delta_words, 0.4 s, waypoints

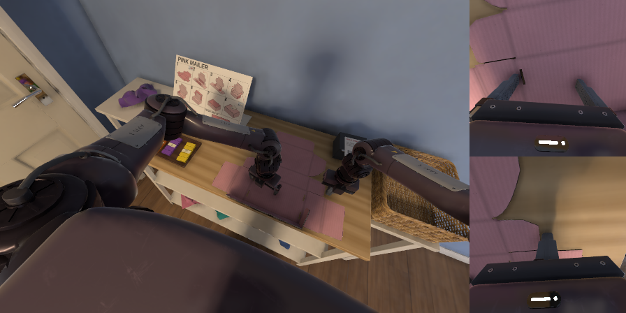R 393 689 298, 1 100 0, 91 -1 -41, 0. L 123 685 332, 9 99 11, 78 0 -62, 109. Base. Camera 701, 0 82 57, 100 0 0

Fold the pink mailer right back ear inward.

R left 12 up 11 away 7 tipaway 0 open 1 L left 1 down 15 near 2 tipaway 0 open 1 B500500500
